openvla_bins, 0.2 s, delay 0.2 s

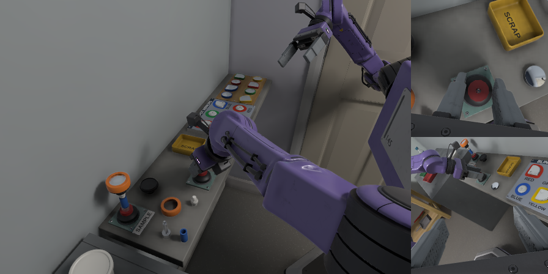R 266 -231 784, -61 77 -19, -43 -12 89, 94. L -11 79 695, -32 42 85, 80 -36 48, 39. Base. Camera 518, -1 -80 -59

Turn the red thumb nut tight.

128 128 128 128 128 128 255 128 129 128 105 138 115 105 128 128 128
